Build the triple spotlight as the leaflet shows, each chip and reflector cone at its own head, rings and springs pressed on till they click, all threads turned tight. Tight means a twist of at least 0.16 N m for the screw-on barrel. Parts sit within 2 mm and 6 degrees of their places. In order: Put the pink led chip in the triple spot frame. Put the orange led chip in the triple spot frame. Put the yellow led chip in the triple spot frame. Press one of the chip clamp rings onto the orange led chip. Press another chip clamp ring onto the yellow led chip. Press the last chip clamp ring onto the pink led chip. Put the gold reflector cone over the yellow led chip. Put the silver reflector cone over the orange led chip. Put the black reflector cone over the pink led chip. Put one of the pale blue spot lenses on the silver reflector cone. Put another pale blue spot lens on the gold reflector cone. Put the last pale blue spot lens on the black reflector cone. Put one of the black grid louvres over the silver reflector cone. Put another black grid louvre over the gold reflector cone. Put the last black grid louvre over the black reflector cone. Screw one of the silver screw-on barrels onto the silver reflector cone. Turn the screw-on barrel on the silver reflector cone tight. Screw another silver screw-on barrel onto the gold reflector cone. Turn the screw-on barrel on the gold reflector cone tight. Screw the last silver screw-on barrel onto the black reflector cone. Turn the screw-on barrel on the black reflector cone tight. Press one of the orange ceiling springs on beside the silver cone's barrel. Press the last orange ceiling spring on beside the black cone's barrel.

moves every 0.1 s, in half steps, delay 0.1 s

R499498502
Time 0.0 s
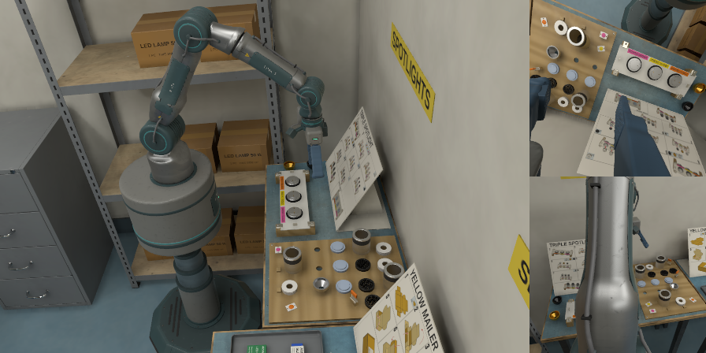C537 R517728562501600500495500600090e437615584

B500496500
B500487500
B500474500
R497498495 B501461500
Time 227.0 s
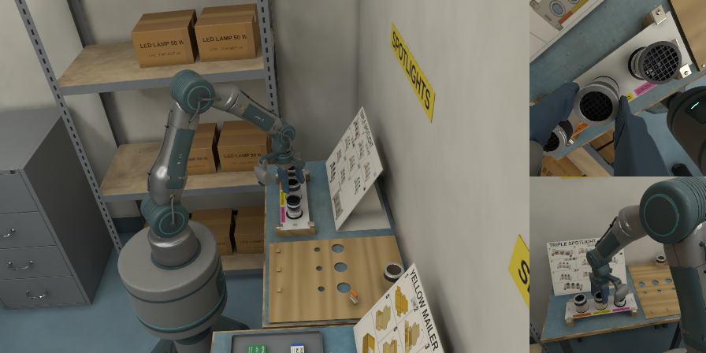C537 R492777594501600500415501447059e430651556

R496498527502620501500
R502498527502620501500
R507498526501618498500
R514498524501618498500
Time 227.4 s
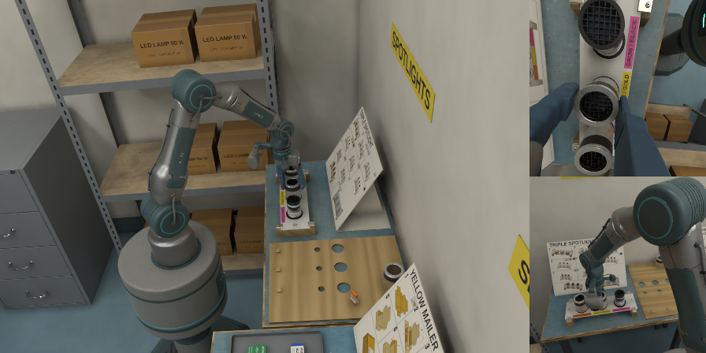C537 R491777600500600499405500530059e431652559

R519498521501620498500
R524498514500620497500
R527498508500618497500
R529498503500618497500
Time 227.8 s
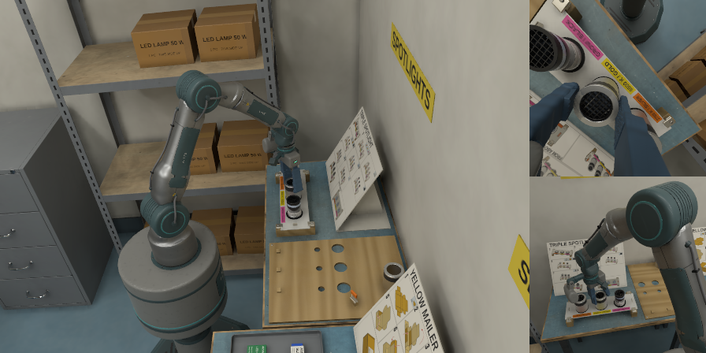C537 R495777604499600500461500592059e434654562

R528498497497618497500
R527498491497618497500
R525498484497618497500
R522498479496620499500
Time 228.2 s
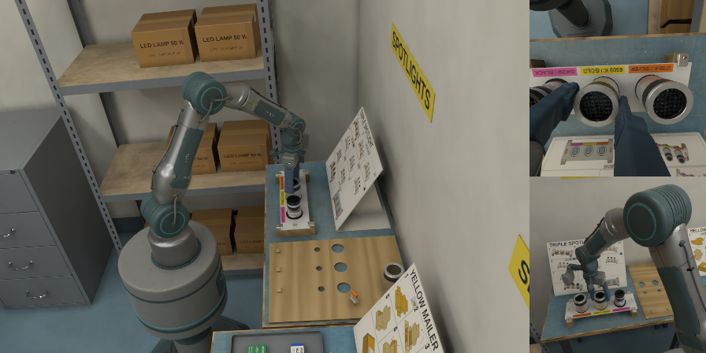C537 R501778604499600501544499590059e438656562

R518498474496620499500
R513500472494614501500
R507500472496594499500
R502502476494574501500
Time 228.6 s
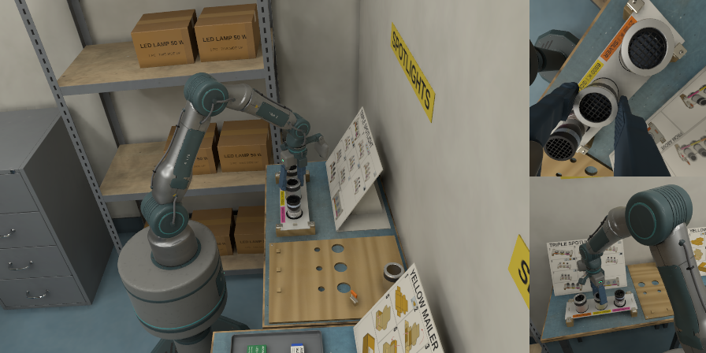C537 R505777600500600502595499531060e439656561

R501502480496556502500
R498502486497546503500
R498502490499532502500
R497502495497518500500
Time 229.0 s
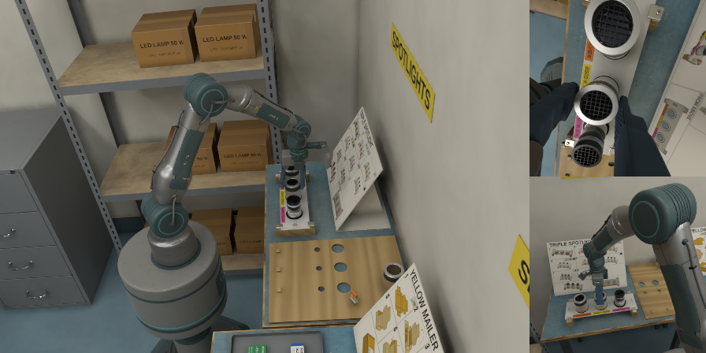C537 R505777597500600501600500490059e439655559

hold
R500504497499504502500
hold
hold
